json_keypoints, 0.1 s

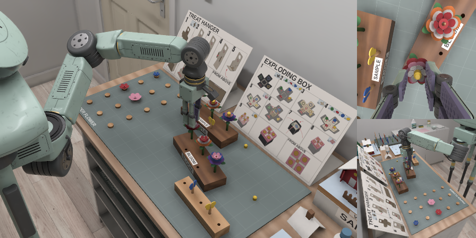R 682 -60 132, 0 0 -100, -96 -27 0, 26. Base. Camera 78 -826 955, 44 62 -65, 82 -57 1
{"arm": {"points": [682.2, -60.4, 252.0, 704.6, -54.2, 132.0, 660.0, -66.7, 132.0]}, "base": [0.0, 0.0, 0.000]}

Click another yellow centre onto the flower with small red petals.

{"arm": {"points": [682.5, -60.6, 251.4, 704.9, -54.2, 131.4, 660.3, -66.7, 131.4]}, "base": [-0.1, 0.2, 0.000]}
